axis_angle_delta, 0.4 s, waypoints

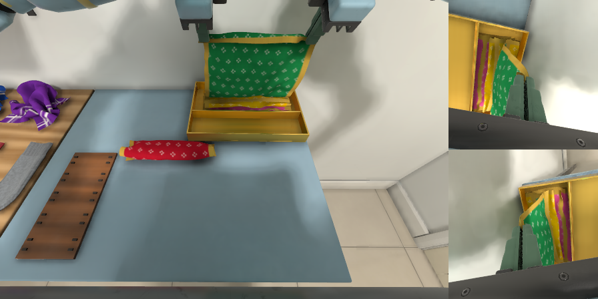R 640 -174 204, 47 0 -88, -88 0 -47, 2. L 642 42 207, 48 0 -88, 88 1 48, 2. Base. Head 0 54. Camera 242 0 372, 58 0 -81, 0 -100 0

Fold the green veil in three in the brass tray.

right position: -1.0 0.0 -1.7; rotation: 0.01 -0.99 -0.16 0.2; gripper: 0.1
left position: -1.6 -0.1 -1.9; gripper: 0.0
base: 0.0 0.0 0.0
head: 0.5 -0.8
